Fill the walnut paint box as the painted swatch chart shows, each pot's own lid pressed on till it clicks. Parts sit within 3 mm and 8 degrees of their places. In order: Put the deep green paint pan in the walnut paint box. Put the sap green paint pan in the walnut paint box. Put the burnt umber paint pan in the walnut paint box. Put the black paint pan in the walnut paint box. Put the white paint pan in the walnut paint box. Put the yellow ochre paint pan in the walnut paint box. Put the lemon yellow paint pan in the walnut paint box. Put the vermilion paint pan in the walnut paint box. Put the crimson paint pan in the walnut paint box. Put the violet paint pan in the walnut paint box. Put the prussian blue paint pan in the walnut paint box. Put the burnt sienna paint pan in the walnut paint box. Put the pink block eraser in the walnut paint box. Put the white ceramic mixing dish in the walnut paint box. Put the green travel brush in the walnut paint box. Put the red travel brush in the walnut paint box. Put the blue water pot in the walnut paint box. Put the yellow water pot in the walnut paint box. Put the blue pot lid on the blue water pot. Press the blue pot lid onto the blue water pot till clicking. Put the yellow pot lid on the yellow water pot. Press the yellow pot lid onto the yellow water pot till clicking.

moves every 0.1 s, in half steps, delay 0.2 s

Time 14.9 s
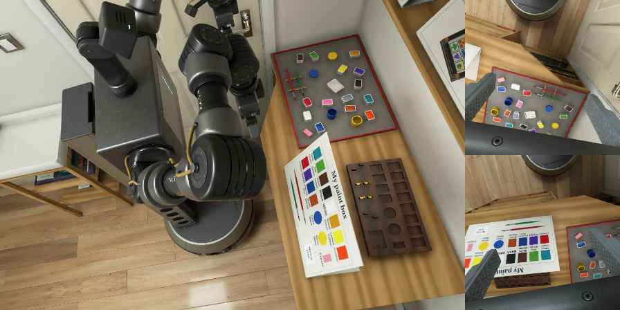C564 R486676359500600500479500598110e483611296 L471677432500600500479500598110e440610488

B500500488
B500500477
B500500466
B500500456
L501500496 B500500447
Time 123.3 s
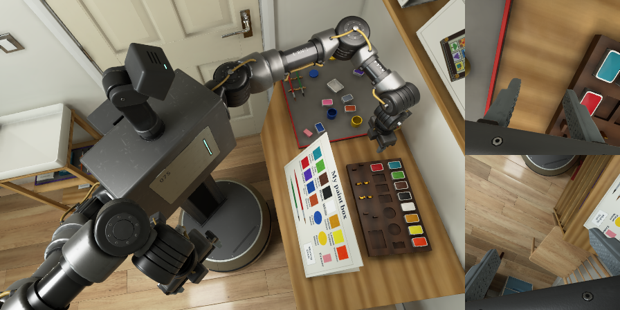C564 R457676266500600500567500574110e403611233 L596779384506600501524500403053e561687429

L502498610503476493500
L503498613504476491500
L503500613504476491500
L503498613505476494500
L503498613505476494500
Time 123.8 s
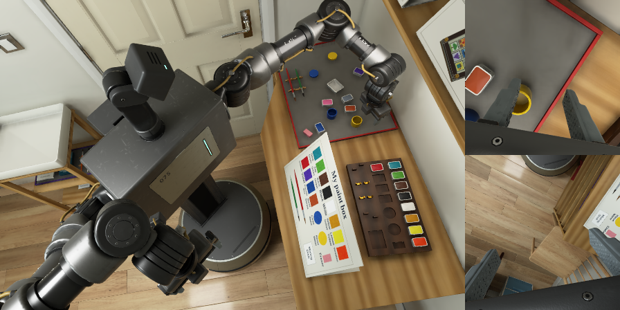C564 R457676266500600500567500574110e403611233 L597779413512599506544500410053e549685448

L504498615506476492500e459496542
L503500613506476492500e461498539
L501500616506476492500e464498533
L502498614505476494500e469494527
Re500498500 L502498614505476494500e473498523
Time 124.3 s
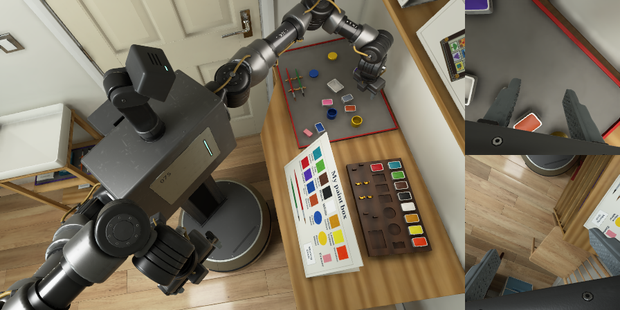C564 R457676266500600500567500574110e403611233 L598779442516598513562500422053e539684460

L503498608505478494500
L504498597507480495500
L500506573506484496500
L500520538
L500524513
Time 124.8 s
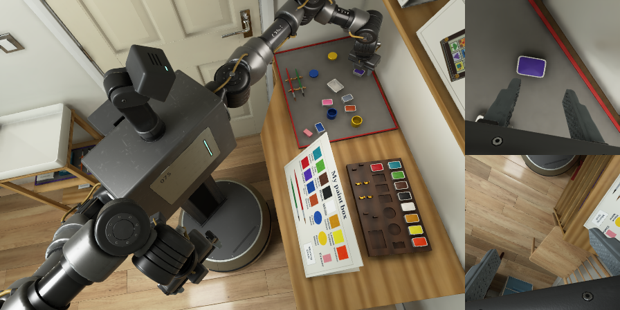C564 R457676266500600500567500574110e403611233 L598778470518596521577500436053e533683465

hold
hold
hold
hold
hold
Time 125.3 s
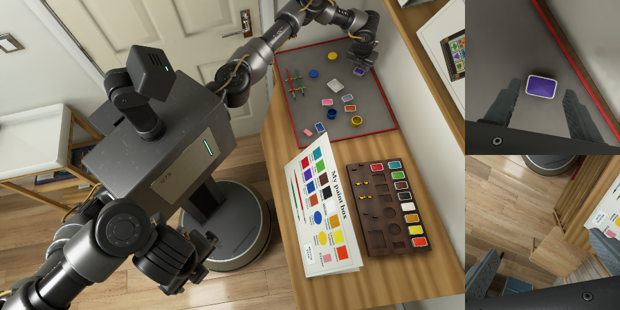C564 R457676266500600500567500574110e403611233 L598782476518596523579500438053e534684464

L500518500
L500536500
L500542500
L500534500
L501518498
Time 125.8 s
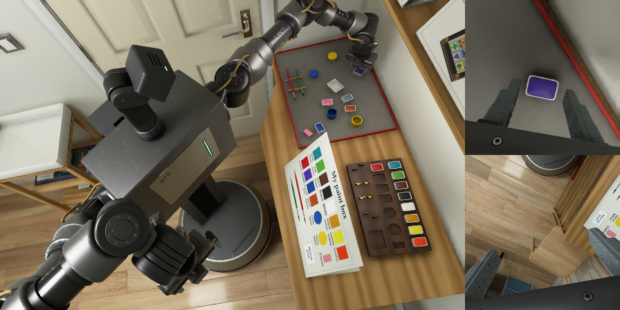C564 R457676266500600500567500574110e403611233 L598785476518596523579500438053e535684463

hold
hold
L498498499501500498494
L500500500
hold
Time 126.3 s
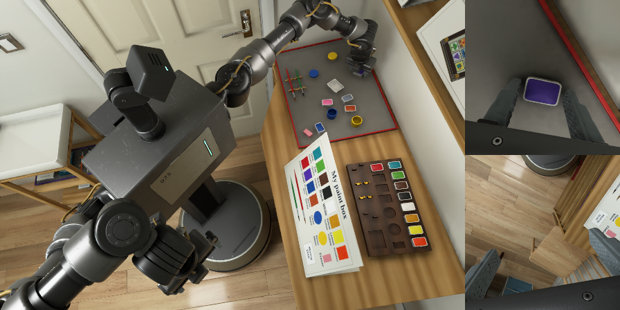C564 R457676266500600500567500574110e403611233 L598790475518596523579500438053e537685461

hold
hold
hold
hold
L498500499500500500494
hold
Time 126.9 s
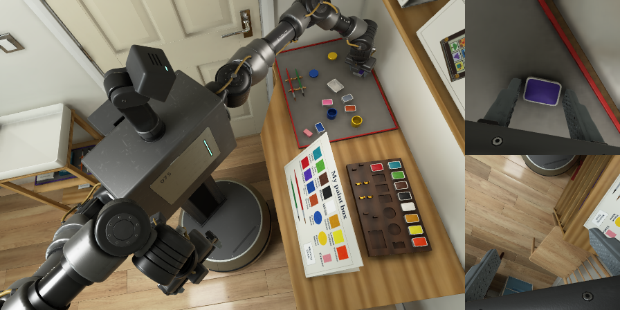C564 R457676266500600500567500574110e403611233 L599790475519595524579500438047e537685461

L500500500500500500494
hold
hold
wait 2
L499472497
L498446490500504500500
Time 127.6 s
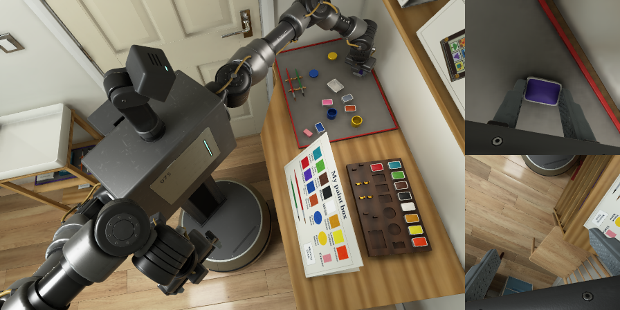C564 R457676266500600500567500574110e403611233 L598790475519595524579500438041e537685461

L492438467499518502500
L487448445499530502500
L487466431500538500500e471494524
L488484429500540500500e479498516
L488498428500540500500e489500508
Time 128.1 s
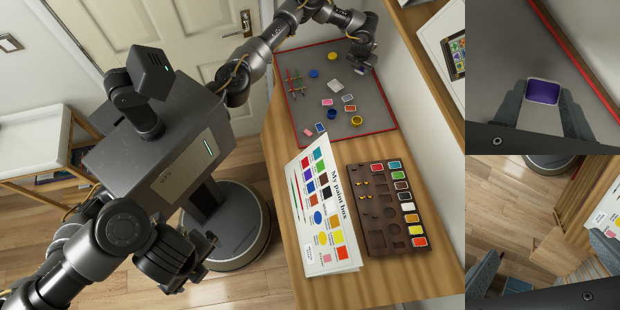C564 R457676266500600500567500574110e403611233 L597779469521596521571500430041e531682466

L488500428499540502500e496498505
L488502428499540502500
L489500426498540499500
L491500427498540499500
L493498428500540500500
